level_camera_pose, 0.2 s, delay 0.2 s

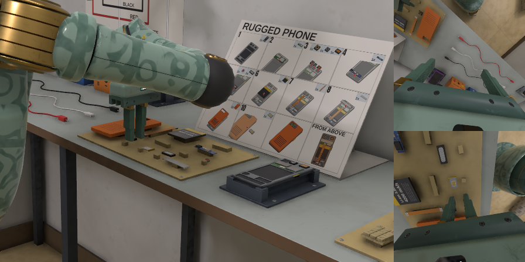R -121 401 1307, 0 100 0, -65 0 -76, 20. L -306 122 1540, 1 100 0, -93 1 37, 110. Camera 429, 1 29 96, 100 -4 0
R470600577500600500435500424020 L423531635501600500407501537110

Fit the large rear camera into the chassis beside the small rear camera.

R469593581
